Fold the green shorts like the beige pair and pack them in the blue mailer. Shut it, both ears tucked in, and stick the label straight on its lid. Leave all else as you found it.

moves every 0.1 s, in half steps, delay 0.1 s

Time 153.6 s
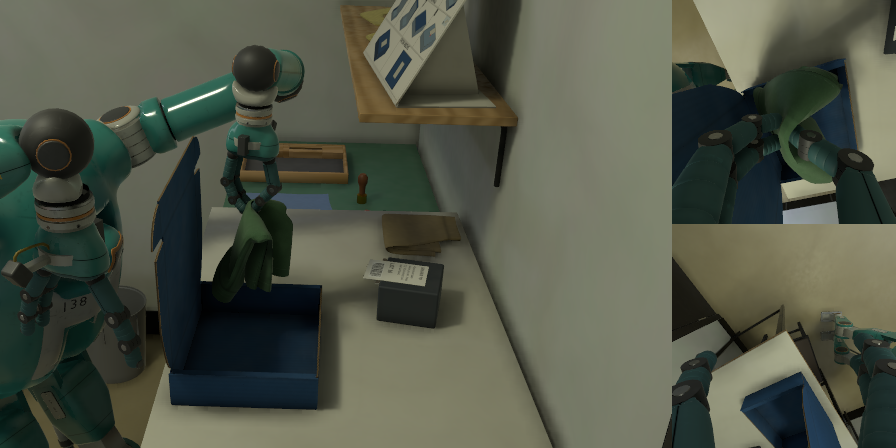C525 R432626433500600500411500545126t500425646i512574647m488574647e362592424 L469633543494600501594506467002t500510644i512491646m488492646e477597612

L497502447501482508500
L497504447501482508500
L497504447501482508500
L497502451501484508500
L498502454501484506500
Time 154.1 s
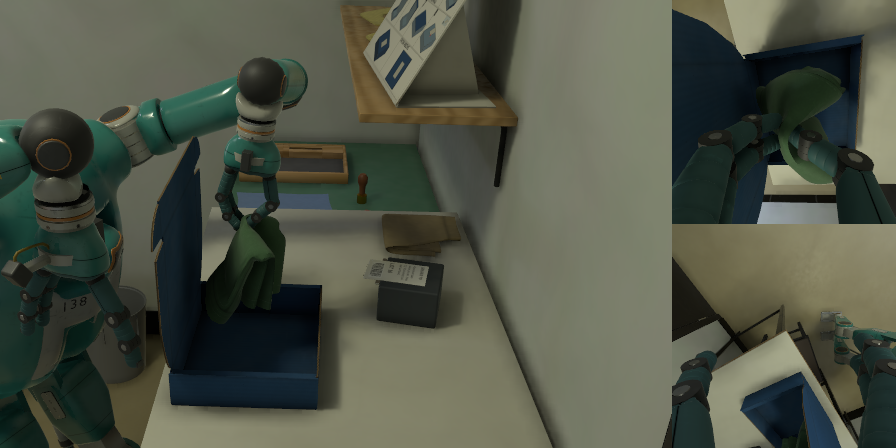C525 R432626432500600500411500545126t500425646i512574647m488574647e362592424 L468634529486599501598514484002t500510644i512491646m488492646e478597598

L498502456501484506500
L498502460499486506500
L497502464500488504500
L499502470500490504500
L500500482500494504500
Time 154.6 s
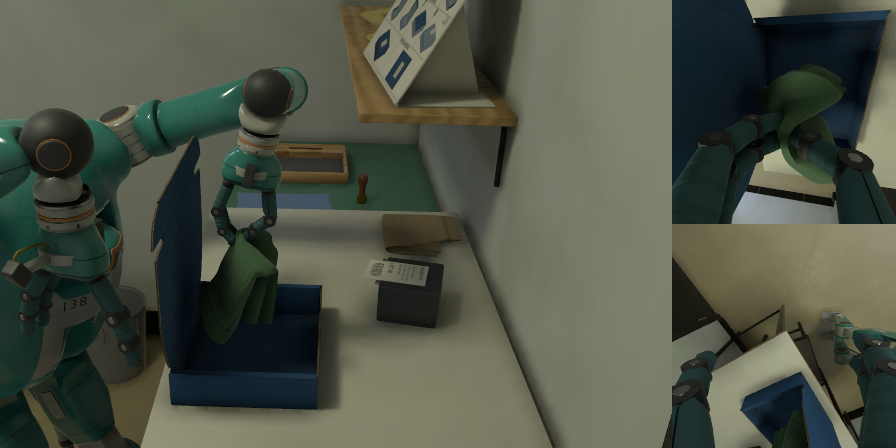C525 R432626432500600500411500545126t500425646i512574647m488574647e362592424 L468635517480598500598520497002t500510644i512491646m488492646e477597588

hold
hold
hold
hold
hold
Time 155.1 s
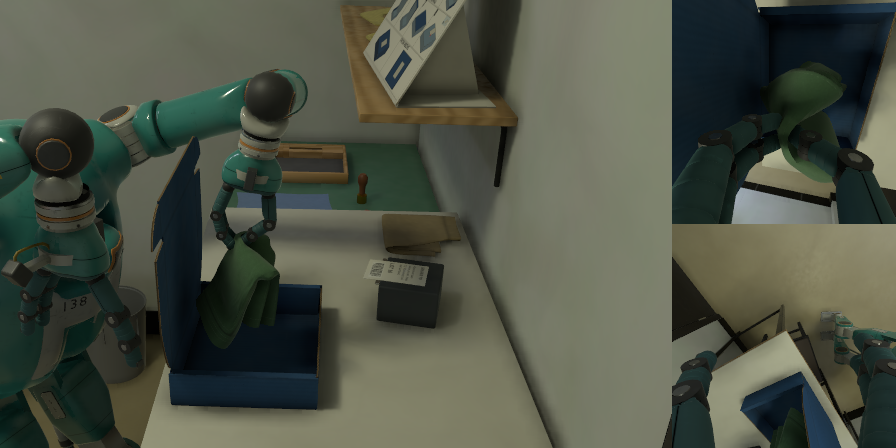C525 R432626433500600500411500545126t500425646i512574647m488574647e362592424 L468635516479598499598521499002t500510644i512491646m488492646e477598588

hold
hold
hold
hold
hold
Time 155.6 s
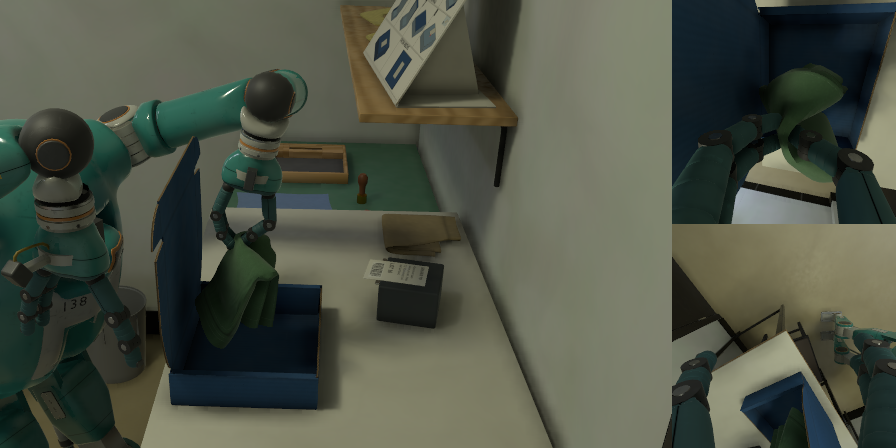C525 R432626433500600500411500545126t500425646i512574647m488574647e362592424 L468635516479598499598521499002t500510644i512491646m488492646e477598588

hold
hold
hold
hold
hold
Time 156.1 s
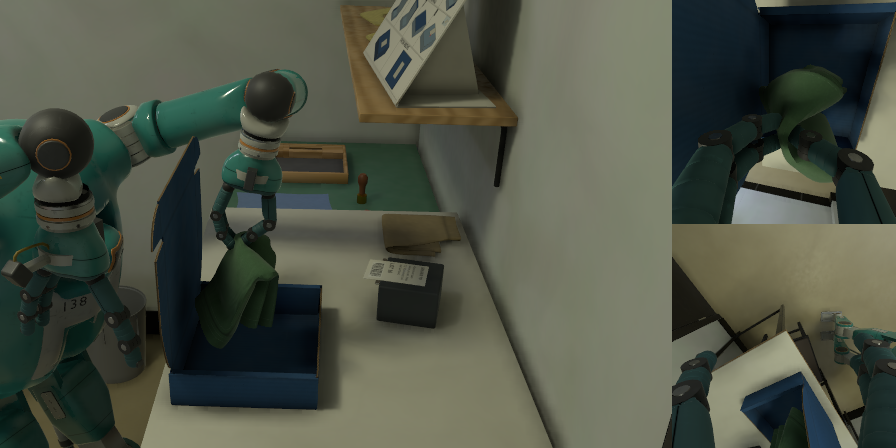C525 R432626432500600500411500545126t500425646i512574647m488574647e362592424 L468635516479598499598521499002t500510644i512491646m488492646e477598588

hold
hold
hold
hold
L500506500502498504500
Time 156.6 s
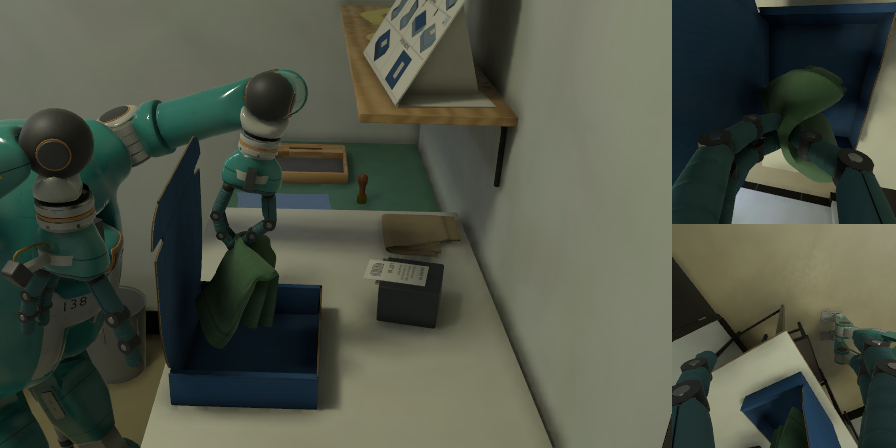C525 R432626432500600500411500545126t500425646i512574647m488574647e362592424 L468635516479598499598521499002t500510644i512491646m488492646e477598588

L502514500501498508500
L504518500499500510500
L504516500499500510500
L504516500499500510500
L504518500501500510500
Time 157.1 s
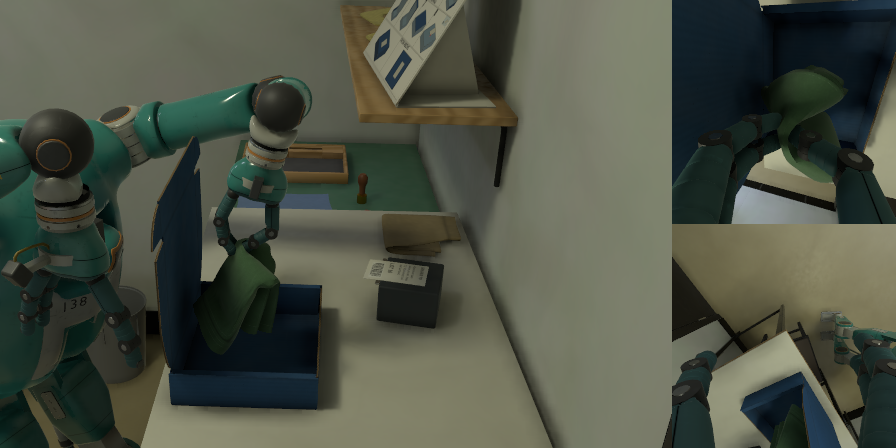C525 R432626433500600500411500545126t500425646i512574647m488574647e362592424 L468639516471596499596529500002t500510644i512491646m488492646e478602588

L504518500501500510500
L506520501499500510500
L508520499499500510500
L508522501499500512500
L508524501501500512500
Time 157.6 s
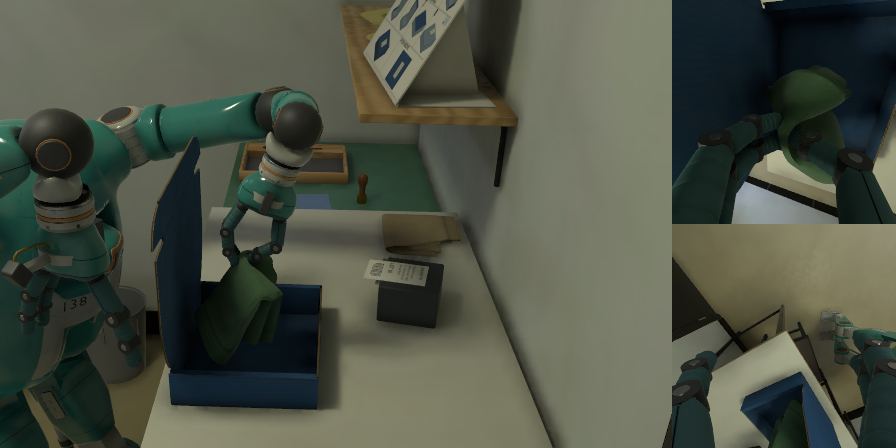C525 R432626433500600500411500545126t500425646i512574647m488574647e362592424 L470644516462593499593538499002t500510644i512490646m488492646e480607588

L510524501501498512500
L508524501499500512500
L510526499499500510500
L512526499499500510500t500477487
L514526501499500512500
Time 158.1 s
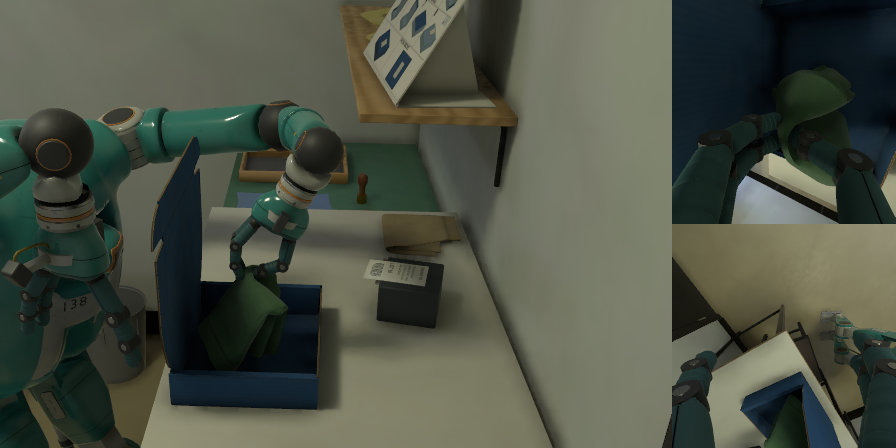C525 R432626433500600500411500545126t500425646i512574647m488574647e362592424 L472651516452588499588548499002t500510644i512490646m488492646e481614587

L516528502501500512500
L518528500501500510500
L518528500499500508500
L518526500499500508500
L520526502499500508500
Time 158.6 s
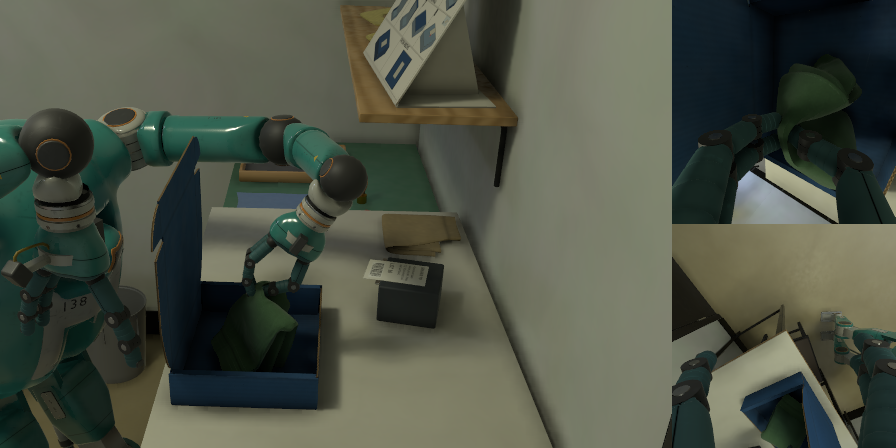C525 R432626432500600500411500545126t500425646i512574647m488574647e362592424 L476659516444583498583556499002t500510644i512490646m488492646e481620585

L520526502499500508500
L518524500501500508500
L516522500501500506500
L514520501500500504500
L514520501500500504500
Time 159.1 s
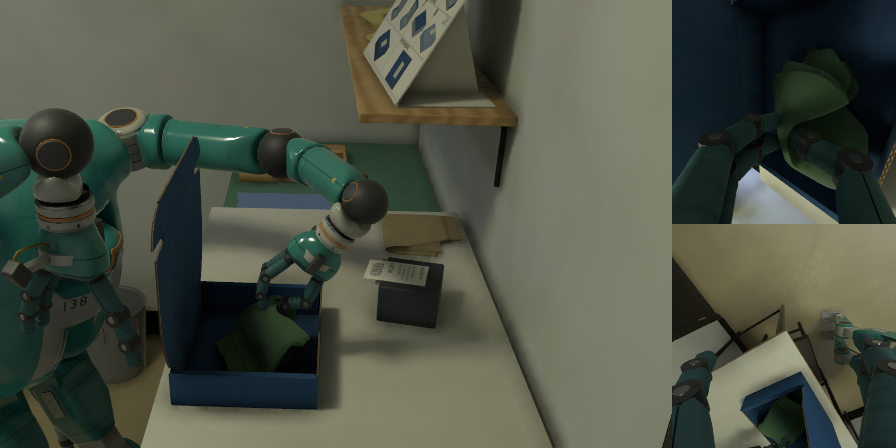C525 R432626432500600500411500545126t500425646i512574647m488574647e362592424 L481665517438578499578562499002t500509644i512490646m488492646e480625581

L514520501500500504500
L514520499500500504500
L512518499500500504500
L512516501500500504500
L512516501
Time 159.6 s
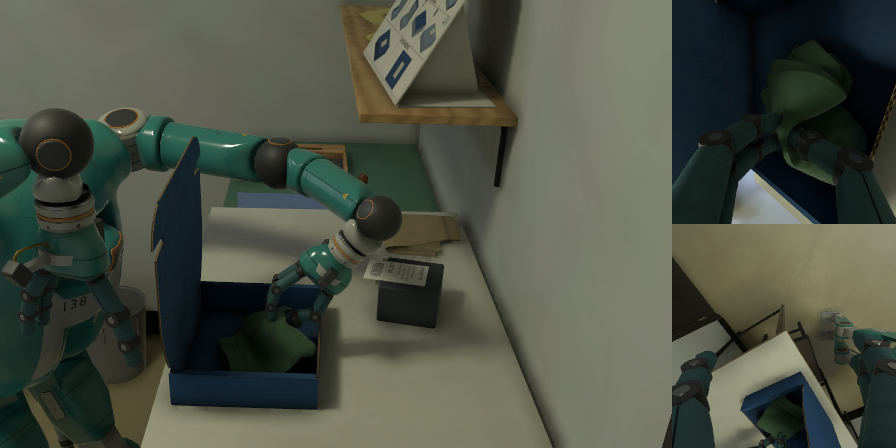C525 R432626432500600500411500545126t500425646i512574647m488574647e362592424 L485670517435576498576565499002t500509644i512490646m488492646e479627578

L512514501502500502500
hold
L502502498
hold
hold
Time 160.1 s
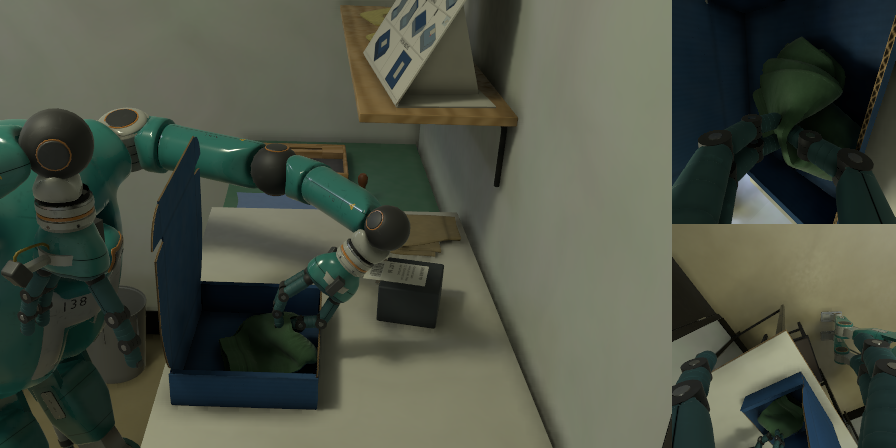C525 R432626432500600500411500545126t500425646i512574647m488574647e362592424 L487672517433575499575567499002t500509644i512490646m488492646e478629574

L500498500t500478488m500518491
L502496500t500490495i500507496m500506496
L502496500498498498500t500516502i500484501m500483501
L502496500t500529502i500473501m500468501
L502496500t500537501i500472501m500469501
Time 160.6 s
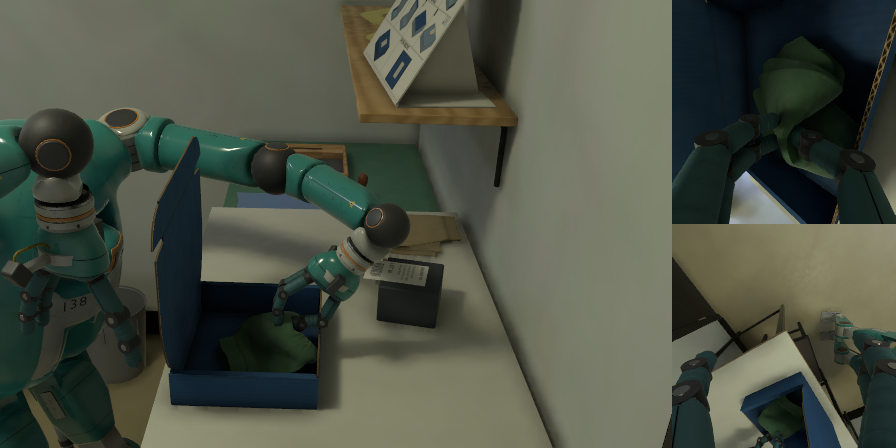C525 R432626433500600500411500545126t500425646i512574647m488574647e362592424 L487672517434575498575566499025t500521645i512479647m488479647e478628575

L502496498500500498500t500526500i500475500m500476500
L502496498t500513499i500486499
L504498500500500498500
L508498501500500496500t500503500
L514496501501500494500t500503500
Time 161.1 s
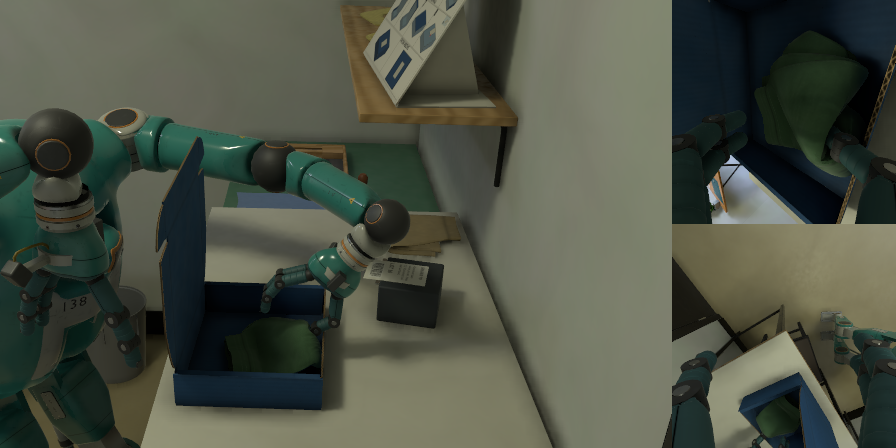C525 R432626433500600500411500545126t500425646i512574647m488574647e362592424 L488671517436577498577564499072t500545645i512456647m488456647e478627575

L518490502499500492500
L518484502499502488500
L520478502499500486500t500501500
L516476502501500486500t500499500
L510472503502500484500t500498500
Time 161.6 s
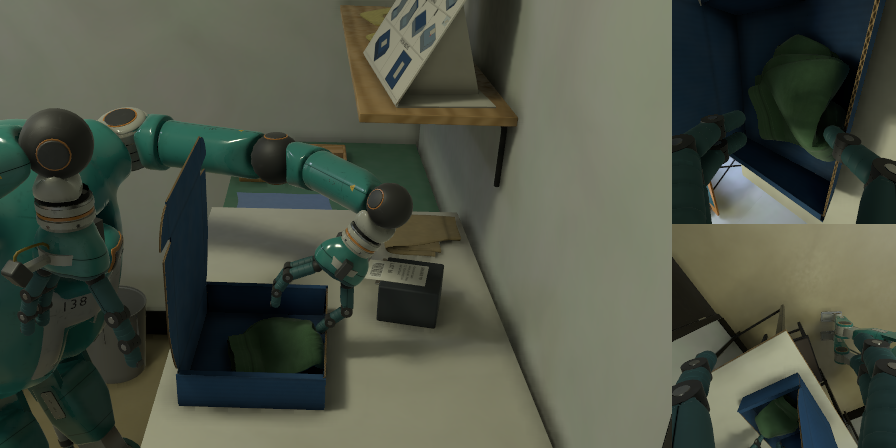C525 R432626433500600500411500545126t500425646i512574647m488574647e362592424 L494666517445583498583555499075t500547645i512455647m488456647e478622575

L504470502500500482500
L500468504500500482500
L497466506500500480500
L495464508500500480500
L491462509502500480500
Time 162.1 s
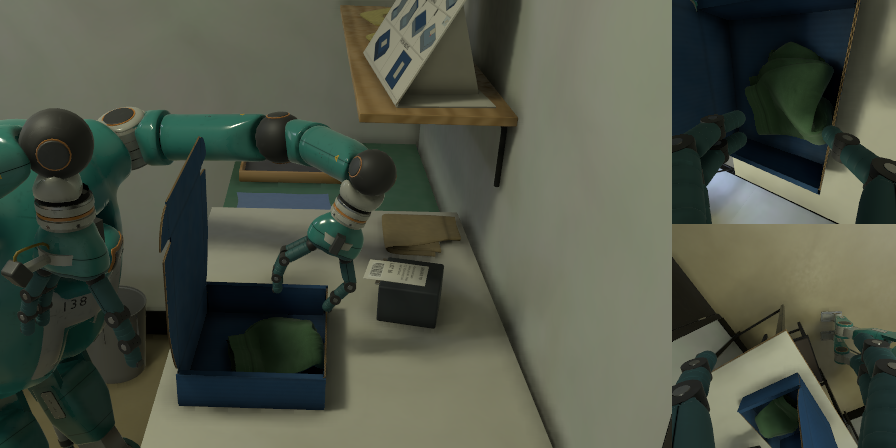C525 R432626432500600500411500545126t500425646i512574647m488574647e362592424 L494657519461592498592539499073t500546645i512455647m488456647e480614583

L491464511502500482500
L491464511500500482500
L489468513500500484500
L485470515500500484500
L480474516501500486500
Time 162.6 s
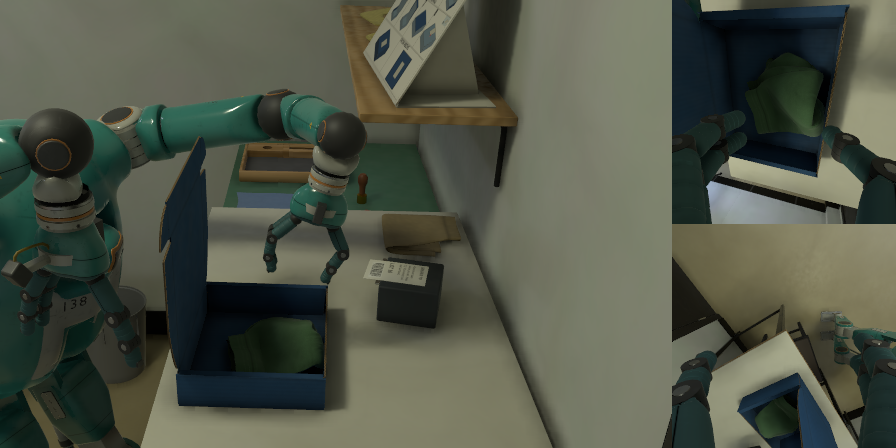C525 R432626432500600500411500545126t500425646i512574647m488574647e362592424 L491648522478597499598522499073t500546645i512455647m488456647e480606591

L478474516501500488500
L478478516501500488500
L478480516501500490500
L476482516501500490500
L478484516501500492500
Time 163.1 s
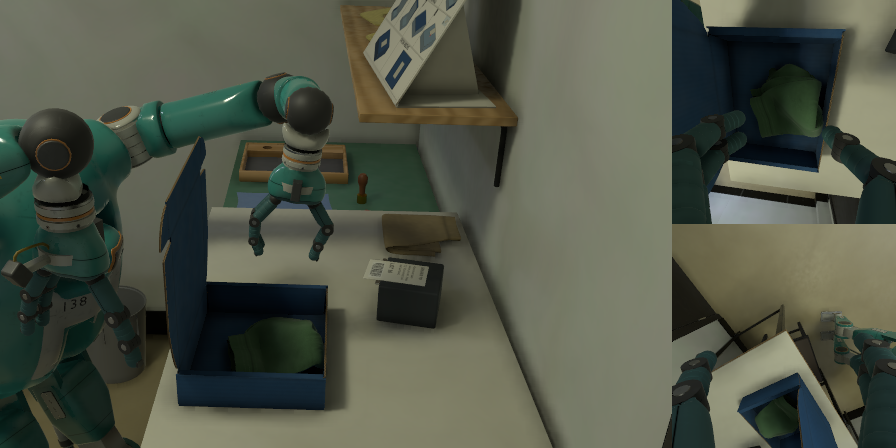C525 R432626432500600500411500545126t500425646i512574647m488574647e362592424 L485642527489599499599511500073t500546645i512455647m488456647e479600598

L487490509500500496500
L496496504
hold
hold
L502504496498510500500
L505506494496518502500
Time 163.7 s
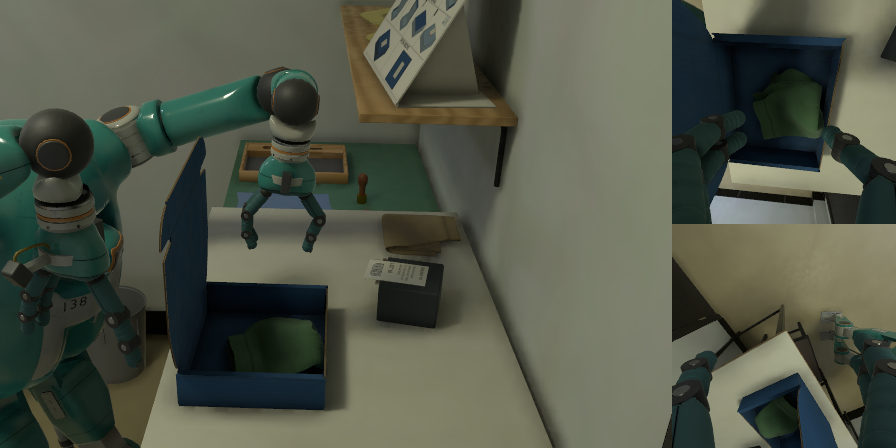C525 R432626432500600500411500545126t500425646i512574647m488574647e362592424 L483641528491600499600509499073t500546645i512455647m488456647e479600600

L507508495496522502500
L509508495498524502500e500502496
L509510495498524502500
L507510495496524502500
L507510493494526501500
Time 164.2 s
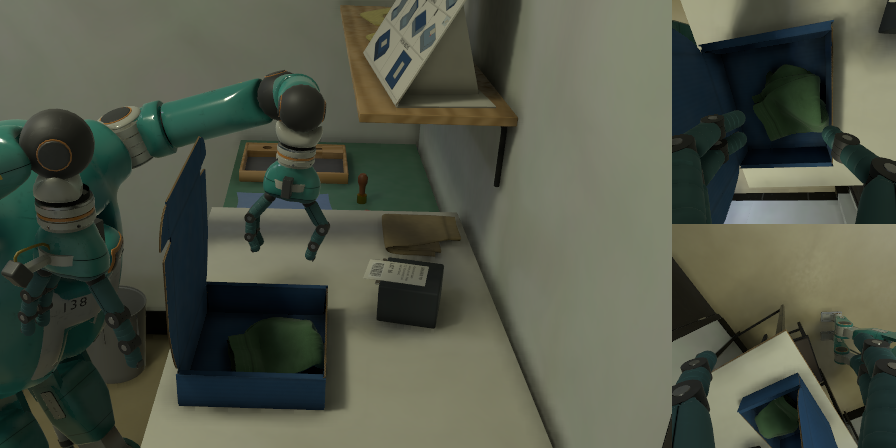C525 R432626432500600500411500545126t500425646i512574647m488574647e362593424 L485644526489599498597510477073t500546645i512455647m488456647e479602598

L509510493496528502500
L511510493496530502500
L509512493496530502500
L509514493494530501500
L511512491494532501500
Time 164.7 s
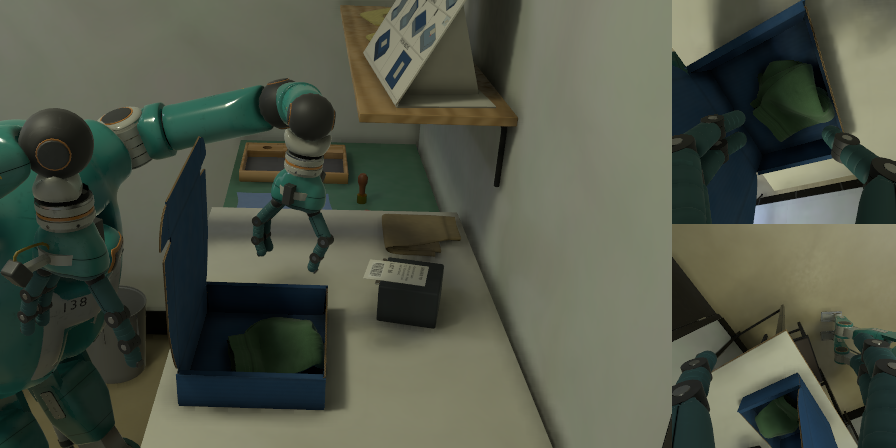C525 R432626432500600500411500545126t500425646i512574647m488574647e362593424 L488647524487599497586510450073t500546645i512455647m488456647e480605596

L511512491494534501500
L509514491496536502500
L511514491496534502500
L511512491494534501500
L509512493494534501500
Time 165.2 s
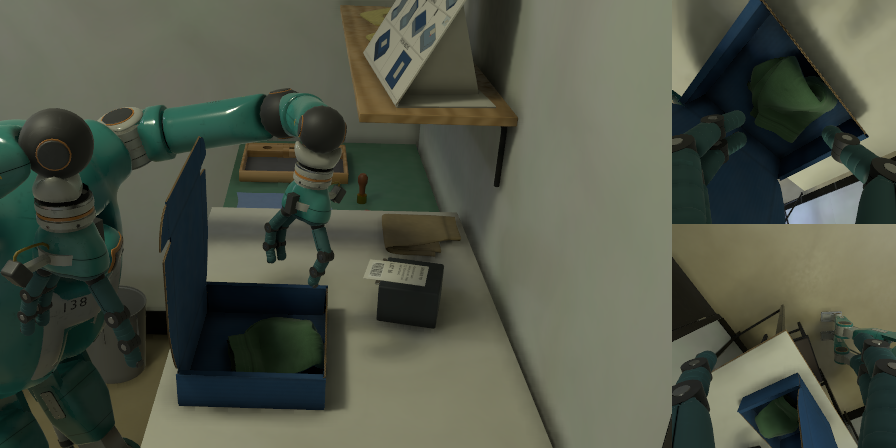C525 R432626432500600500411500545126t500425646i512574647m488574647e362593424 L491650522484599497565509425073t500546645i512455647m488456647e481609593

L509512493494534501500
L511512491494532501500
L511512491496530502500
L509512493496530502500
L507512493496528502500
